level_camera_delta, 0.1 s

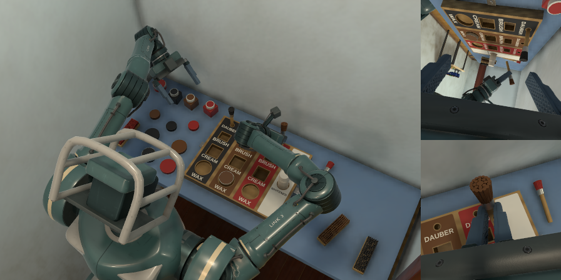R 143 1236 780, 55 74 38, 74 -21 -64, 10. L -171 1169 936, 52 63 -58, 72 5 70, 110. Base. Camera 1369, -6 84 53, 100 7 0

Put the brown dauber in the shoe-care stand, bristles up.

R469492527517503495490 L500500500 B500500500
